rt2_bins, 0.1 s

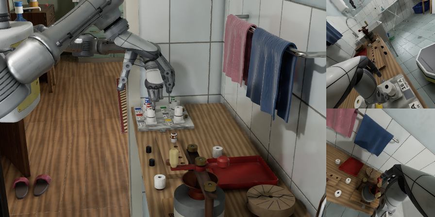R 536 -289 1169, 0 0 -100, 100 0 0, 104, tips 9 -10 133, 25 112 135, 7 113 135, -11 113 131. L 509 361 884, 0 0 -100, -27 96 0, 32, tips 13 -17 134, 16 -84 135, 7 -47 79, -11 -43 71. Base. Camera 625 -1321 1492, -4 94 -35, 100 4 0

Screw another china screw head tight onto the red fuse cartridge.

0 128 128 128 128 128 128 0 128 128 128 128 128 128 128 128 128 128 128 128 138 117 130 128 128 134 176 128 128 128 128 128 128 128 128 128 128 128 128 128 128 128
